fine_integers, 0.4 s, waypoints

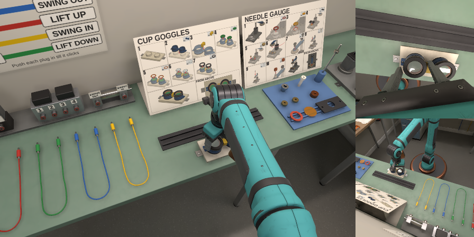R 559 -106 55, 0 0 -100, 42 -91 0, 66. Camera 152 186 821, 56 -21 -80, -30 -95 3
55883,-10649,5460,-30649,-6818,-40,6601

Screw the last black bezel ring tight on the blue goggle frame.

55856,-10707,8600,-30650,-6808,-40,6601
